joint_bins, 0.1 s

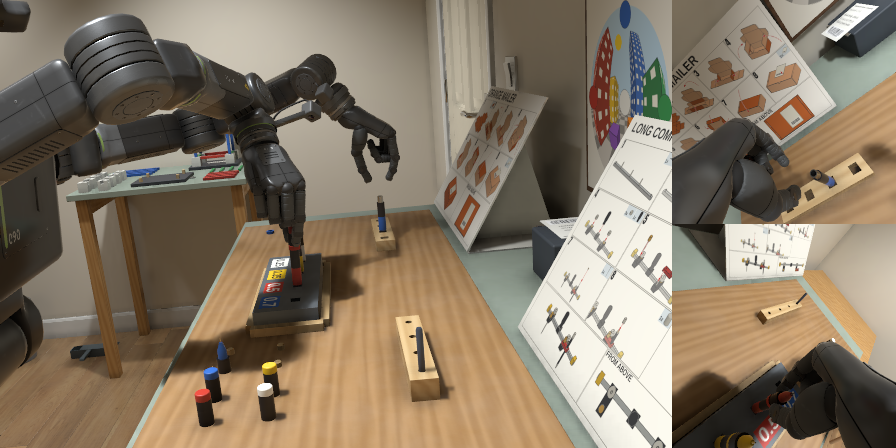R joints 120 3 -109 85 94 -105 141, 494 -26 119, 0 0 -100, 40 -92 0, 3, tips 15 34 124, 16 59 125, 7 45 63, -10 42 56, -22 42 51. L joints 95 46 -73 79 67 -75 32, 644 295 139, 0 0 -100, -100 0 0, 13, tips 15 -27 124, 15 -67 125, 7 -43 74, -10 -40 66, -21 -39 59. Torso joints 231. Base. Camera 581 -996 371, -2 97 -24, 100 0 -10

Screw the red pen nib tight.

128 127 128 128 128 128 130 0 128 128 128 128 128 128 128 128 128 128 128 128 128 128 128 128 128 128 128 128 128 128 35 128 128 128 128 128 128 128 128 128 128 128 128 128 128 128 128 128 128 128
